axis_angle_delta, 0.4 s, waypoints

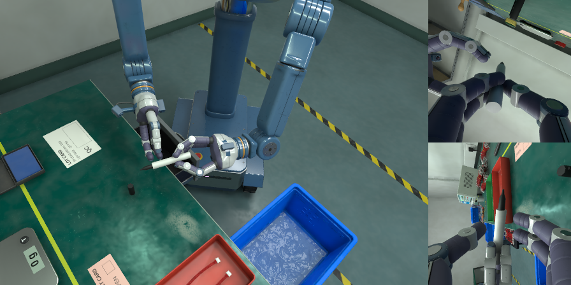R 656 -179 885, 88 35 -32, -25 -24 -94, 34, tips 0 -26 146, 12 25 147, -12 25 147. L 666 -120 872, 40 -91 7, 87 35 -34, 0, tips 0 11 144, 12 -1 144, -12 -10 147. Camera 1067 -60 1461, -62 3 -78, -7 99 9

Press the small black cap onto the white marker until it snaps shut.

right position: -1.0 -4.8 -3.3; rotation: -0.82 -0.50 0.28 39.8; gripper: 3.6; thumb: 0.0 -0.1 0.0; index: 0.0 0.1 0.0; middle: 0.0 0.1 0.0
left position: 0.0 -0.1 0.0; thumb: 0.0 -1.6 -0.8; index: 0.0 0.4 -0.1; middle: 0.0 1.9 -1.0
